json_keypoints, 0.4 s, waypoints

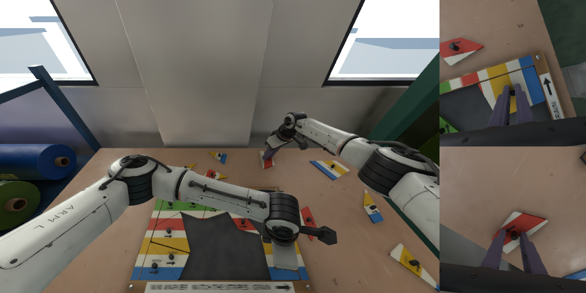R 679 -246 23, 23 12 -97, -50 87 -1, 32. L 269 -185 31, -4 -26 -97, -99 16 0, 12. Base. Head 0 42. Camera 153 0 564, 74 0 -67, 0 -100 0
{"right": {"points": [652.2, -261.3, 139.3, 692.4, -268.7, 23.5, 666.5, -224.0, 23.2]}, "left": {"points": [273.4, -154.4, 147.1, 253.4, -182.7, 31.1, 284.6, -187.7, 31.3]}, "base": [0.0, 0.0, 0.000], "head": [0.001, 0.733]}

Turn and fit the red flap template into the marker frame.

{"right": {"points": [652.4, -260.9, 139.8, 684.6, -254.6, 23.9, 674.5, -237.3, 23.8]}, "left": {"points": [273.1, -154.3, 146.1, 243.5, -181.1, 30.0, 294.4, -189.3, 30.4]}, "base": [-0.1, 0.0, 0.000]}
